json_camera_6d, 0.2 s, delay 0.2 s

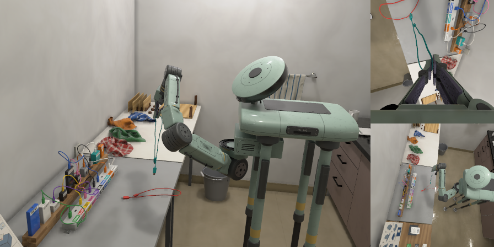R -140 -45 1822, -33 75 58, -92 -39 -2, 1. Base. Camera 1734, 4 -95 -31
{"arm": {"position": [-0.140, -0.045, 1.822], "rotation": [-0.211, 0.536, -0.817, -0.919, -0.394, -0.021], "gripper": 0.001}, "base": [0.000, 0.000, 0.000]}

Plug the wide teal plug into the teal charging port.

{"arm": {"position": [-0.142, -0.010, 1.854], "rotation": [0.099, 0.546, -0.832, -0.934, -0.237, -0.267], "gripper": 0.001}, "base": [0.000, 0.000, 0.000]}
